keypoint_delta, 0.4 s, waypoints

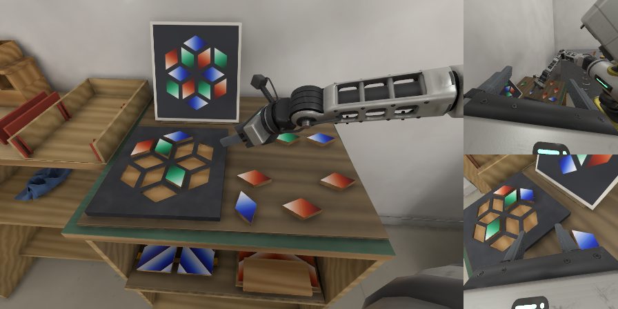R 3 343 439, -65 63 41, 53 0 85, 57. L -319 -72 169, 92 7 39, 34 36 -87, 110. Base. Head -25 43. Camera 431, 0 68 73, 100 0 0

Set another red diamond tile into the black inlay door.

R643503448503504495501504496 L500500500 B500500500
